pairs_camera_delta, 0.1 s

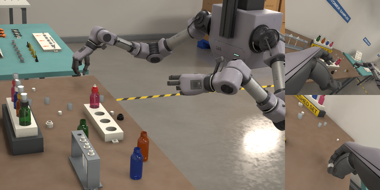R -316 -114 2338, -6 94 35, -85 13 -51, 8, tips 15 35 124, 22 60 125, 5 58 125, -11 40 60, -27 37 55. L 146 -56 1718, -28 -1 96, 96 -5 28, 62, tips 15 -9 125, 24 -85 125, 5 -86 125, -11 -40 66, -27 -37 60. Base. Camera 787, 5 -94 -35

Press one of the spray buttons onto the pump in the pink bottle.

R: position x=+1 y=-1 z=+0 rotation rx=+0.4 ry=-0.3 rz=-0.5 grip=-8 thumb thumb_x=+1 thumb_y=+11 thumb_z=-3 index index_x=-1 index_y=-7 index_z=-2 middle middle_x=+0 middle_y=-5 middle_z=-3 ring ring_x=+0 ring_y=+1 ring_z=-3 little little_x=+0 little_y=+1 little_z=-2 | L: position x=+0 y=+0 z=+0 grip=-1 thumb thumb_x=+0 thumb_y=+0 thumb_z=+0 index index_x=+0 index_y=+0 index_z=+0 middle middle_x=+0 middle_y=+0 middle_z=+0 ring ring_x=+0 ring_y=+0 ring_z=+0 little little_x=+0 little_y=+0 little_z=+0
